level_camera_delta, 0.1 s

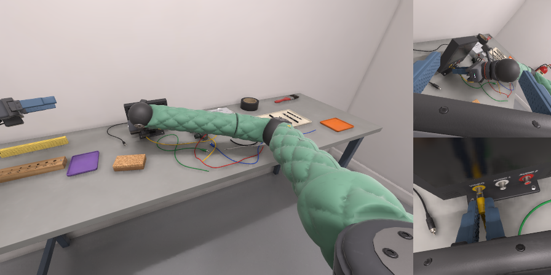R -283 439 703, -26 73 63, 92 0 38, 10. L -488 225 528, 72 7 69, 65 -41 -64, 110. Camera 1306, 0 55 83, 100 -1 0

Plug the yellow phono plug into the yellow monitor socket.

R500500500500500500490 L500500500500500500500
